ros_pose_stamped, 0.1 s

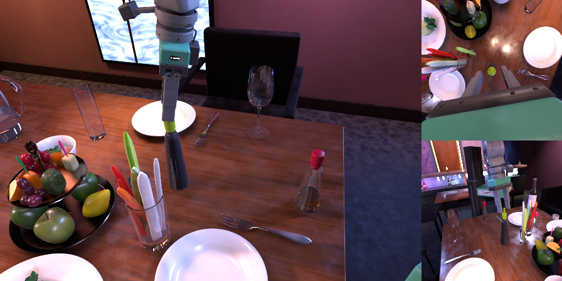R 334 -547 972, 19 -10 -98, -32 -95 4, 50. Camera 475 -40 1289, -32 -71 -62, -89 45 -5
pose: {position: {x: 0.3344, y: -0.5467, z: 0.9719}, orientation: {x: 0.981, y: -0.160, z: 0.101, w: 0.035}}
gripper: {position: 0.0503}

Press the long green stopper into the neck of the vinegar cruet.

pose: {position: {x: 0.3264, y: -0.5311, z: 1.0155}, orientation: {x: 0.982, y: -0.161, z: 0.093, w: 0.040}}
gripper: {position: 0.0861}
